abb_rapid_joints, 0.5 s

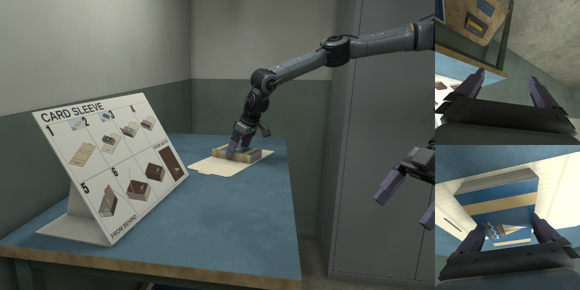R joints 81 40 -110 43 -56 -6 151, 647 -546 28, 23 -30 -92, 80 61 0, 94. L joints 15 15 -31 107 3 -79 30, 578 121 87, 64 -1 -77, 0 100 0, 94. Torso joints 457. Base. Camera 1091 524 359, -31 -91 -26, -95 32 0
T_ROB_R: MoveAbsJ [80.7,39.8,-109.9,43.0,-55.8,-6.0,150.7], vmax, fine, tool0;
T_ROB_R: g_MoveTo 94.0;
T_ROB_L: MoveAbsJ [15.3,14.9,-31.0,107.5,3.5,-78.8,30.5], vmax, fine, tool0;
T_ROB_L: g_MoveTo 94.0;
Set_torso [456.9];
Set_base [0.0,0.0,0.0];

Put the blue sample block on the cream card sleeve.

T_ROB_R: MoveAbsJ [79.8,43.6,-109.0,53.2,-54.6,-10.5,153.4], vmax, fine, tool0;
Set_torso [456.0];
Set_base [-0.2,0.2,0.0];
